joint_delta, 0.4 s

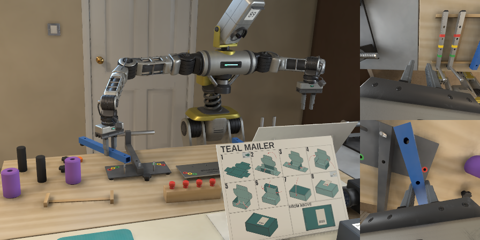R joints 70 88 -91 65 99 -71 -51, 320 -649 79, 0 0 -100, 44 -90 0, 26. L joints 74 76 -66 126 92 -100 34, 338 307 216, 0 1 -100, -26 -97 -1, 30. Torso joints 419. Base. Camera 1816 -946 670, -89 36 -28, 36 93 4

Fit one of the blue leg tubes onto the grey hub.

R486491493492503518500475 L500501500500500500499500 B500500500
